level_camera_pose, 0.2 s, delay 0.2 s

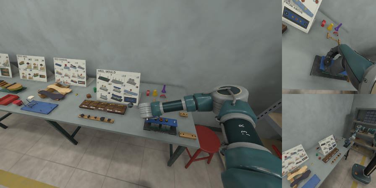R 53 564 400, 0 100 0, 41 0 91, 23, tips 13 26 124, 24 64 125, 6 64 125, -10 40 62, -21 40 56. Base. Camera 668, 0 66 75, 100 0 0
R513641350500600500541500591023t500500500i500500500m500500500r500500500l500500500 B500500500

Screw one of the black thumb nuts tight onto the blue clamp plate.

R513641350501600500597499524008t506519495i499492498m500493497r500500496l500500497
